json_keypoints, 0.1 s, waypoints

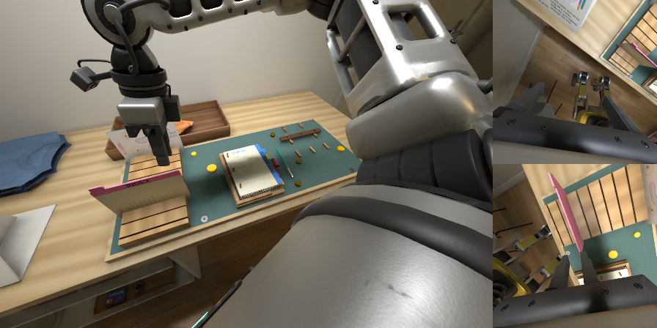R 385 -85 197, -6 15 -99, 87 -48 -12, 22. L 298 248 364, 0 0 -100, 0 -100 0, 110. Base. Head -41 48. Camera 100 -52 427, 51 -45 -74, -66 -75 0
{"right": {"points": [391.7, -103.0, 314.9, 366.6, -74.8, 199.1, 403.0, -94.7, 194.0]}, "left": {"points": [298.4, 248.0, 483.6, 298.4, 183.0, 363.6, 298.5, 313.0, 363.6]}, "base": [0.0, 0.0, 0.000], "head": [-0.722, 0.830]}

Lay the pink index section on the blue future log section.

{"right": {"points": [400.2, -53.8, 295.5, 380.9, -45.4, 175.5, 419.8, -60.6, 175.5]}, "left": {"points": [298.3, 248.7, 483.6, 298.3, 183.5, 363.7, 298.4, 313.5, 363.5]}, "head": [-0.717, 0.827]}
